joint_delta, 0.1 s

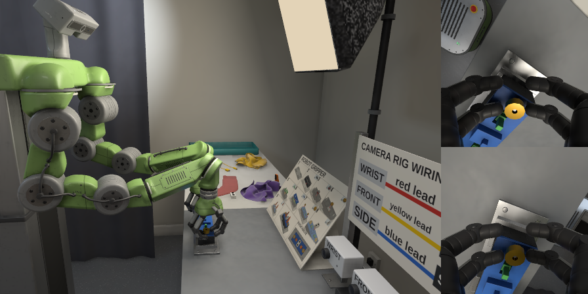R joints -16 -17 80 43 50 -134 -137, 488 -84 57, 0 0 -100, -93 -37 0, 24, tips 19 -20 131, 18 21 131, -18 21 131, -18 -21 131. L joints -15 -21 83 45 50 -134 -83, 476 94 57, 0 0 -100, 84 54 0, 24, tips 18 20 131, 18 -21 131, -18 -21 131, -18 21 131. Torso joints 699. Base. Camera 406 -982 604, 13 96 -25, 99 -13 2

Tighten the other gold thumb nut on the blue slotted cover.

R499526466516512484340494t500502499i500497500m500497500r500503500 L495482531477488516667494t500499499i500503500m500504499r500497500 B500500500
